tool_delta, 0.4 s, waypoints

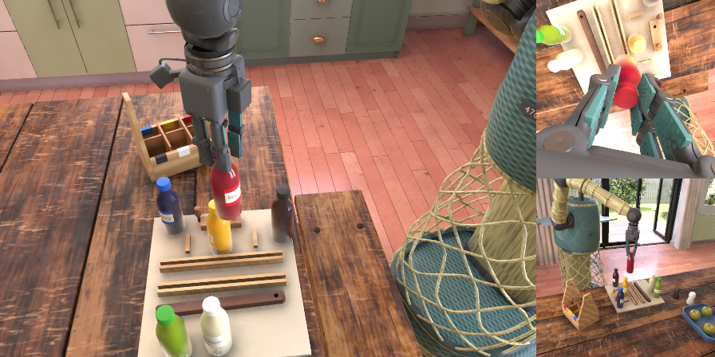R -72 422 474, 0 100 0, 44 0 90, 24. Camera 741, 0 71 70, 100 0 0

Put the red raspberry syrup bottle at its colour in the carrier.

R604602473500499462495
